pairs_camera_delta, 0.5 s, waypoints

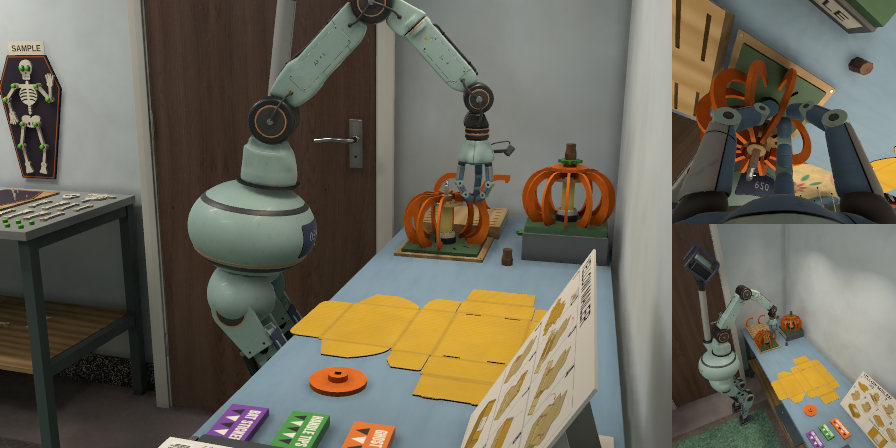R 357 -70 1904, 2 96 26, -32 26 -91, 10, tips 0 -16 146, 10 6 144, -10 6 144. Base. Camera 1307, -1 -97 -24

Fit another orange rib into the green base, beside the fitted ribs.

position x=-4 y=-49 z=+42 rotation rx=-0.8 ry=-24.9 rz=-6.6 grip=+10 thumb thumb_x=+0 thumb_y=-2 thumb_z=+1 index index_x=+6 index_y=+2 index_z=+2 middle middle_x=-6 middle_y=+3 middle_z=+2 | base forward=+0 left=+0 turn_left=+0.0
